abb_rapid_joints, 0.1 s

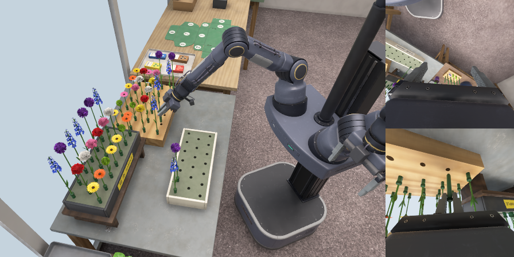R joints -5 58 -42 90 -57 -19 61, 638 -384 886, 66 -12 -74, 18 98 0, 13. L joints -26 -22 -25 100 -29 88 -1, 301 370 1235, 19 0 -98, 0 100 0, 110. Torso joints 577. Base. Camera 865 609 1914, -25 -61 -75, -93 37 1
T_ROB_R: MoveAbsJ [-5.1,58.2,-42.1,89.5,-56.6,-19.3,60.9], vmax, fine, tool0;
T_ROB_R: g_MoveTo 13.5;
T_ROB_L: MoveAbsJ [-26.4,-21.5,-24.7,100.4,-29.0,88.4,-1.5], vmax, fine, tool0;
T_ROB_L: g_MoveTo 110.0;
Set_torso [576.7];
Set_base [0.0,0.0,0.0];

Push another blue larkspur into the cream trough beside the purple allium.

T_ROB_R: MoveAbsJ [-9.7,55.4,-42.9,93.5,-54.8,-17.5,60.0], vmax, fine, tool0;
T_ROB_R: g_MoveTo 13.1;
Set_base [0.1,0.0,0.0];
